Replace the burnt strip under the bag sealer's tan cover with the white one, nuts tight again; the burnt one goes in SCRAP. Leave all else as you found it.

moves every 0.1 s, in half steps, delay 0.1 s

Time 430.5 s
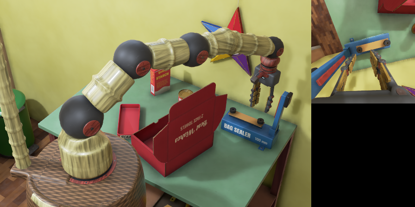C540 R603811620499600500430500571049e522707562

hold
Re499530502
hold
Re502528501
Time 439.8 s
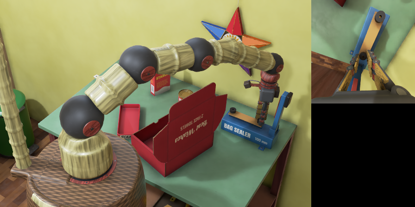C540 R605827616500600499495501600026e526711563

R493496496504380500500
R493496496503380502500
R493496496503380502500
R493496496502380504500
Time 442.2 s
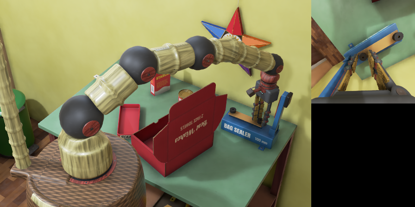C540 R604827616500600500473500596035e526710563

R497494498500620500500
R495496497500620500500
R498496496497620501500
R497496498497620501500
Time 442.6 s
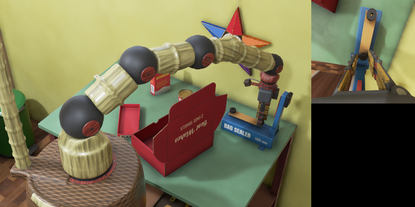C540 R604827616500600500545500590035e526709563

R497496498498620499500
R497494498498620499500
R497494498498620499500
R497496498500620500500
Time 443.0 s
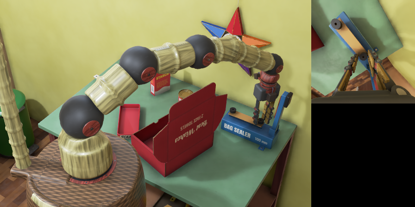C540 R604827616499600500596501527035e527709563

R497496498500620500500
R497494498498618499500
R497494498497608501484
R497496498500568500500
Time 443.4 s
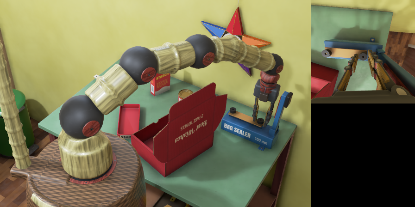C540 R604827616499600500580501440035e527709563

R497496498500526500500
hold
R497496498500490500500
R497496498501454498500
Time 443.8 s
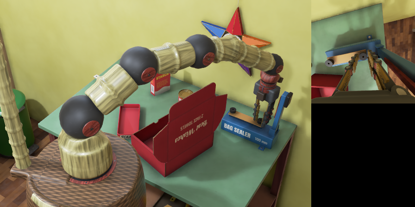C540 R604827616499600500573501432030e527709563

R497494498503414499500
R497494498503390499500
R497494498502382501500
R497494498502380501500
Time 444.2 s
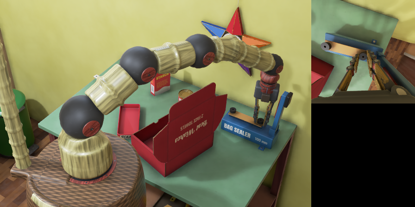C540 R604827616500600500599500484026e527708563

R496494500503380499500
R496494500503380499500
R496494500503380499500
R494494499503380502500
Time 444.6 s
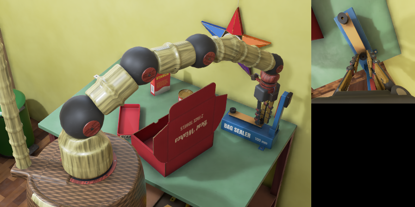C540 R605827616500600500578500563026e527708563

R494494499503380502500
R494494499504380500500
R494494499504380500500
R492494498504380500500
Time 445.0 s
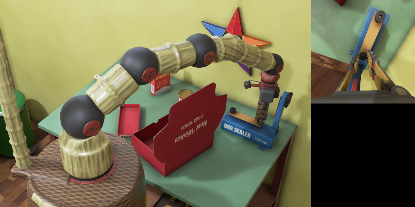C540 R605827616500600500505500600026e527708563

R493494496502380501500
R493494496502380501500
R493494496503380502500
R493494496503380502500
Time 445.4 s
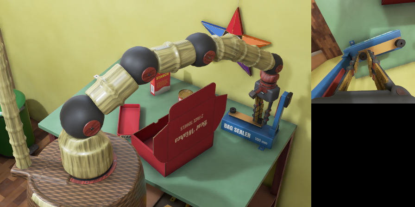C540 R605827616501600500429500571026e527708563

R493494496502380501500
R493494496501382503500
R494494494501392503500
R494496494501432503500
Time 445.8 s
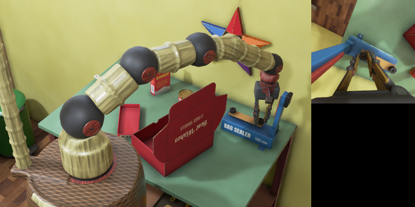C540 R604827617500600500400500496026e527707563

R496496495499472502500
Re497544498
Re496542500
hold
